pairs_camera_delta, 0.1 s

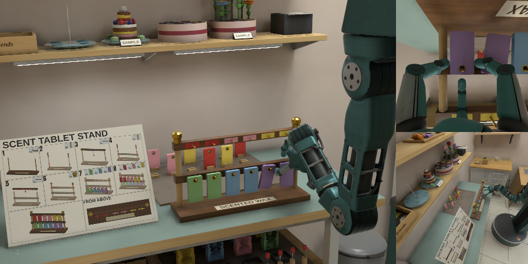R 282 99 1587, -29 25 92, -91 -37 -19, 51, tips 0 -37 152, 32 18 153, -24 14 150. Base. Camera 667, -3 -96 -28

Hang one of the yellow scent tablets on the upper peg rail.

position x=+4 y=-5 z=-13 thumb thumb_x=+0 thumb_y=+1 thumb_z=+0 index index_x=+1 index_y=+0 index_z=+0 middle middle_x=-1 middle_y=+1 middle_z=+0
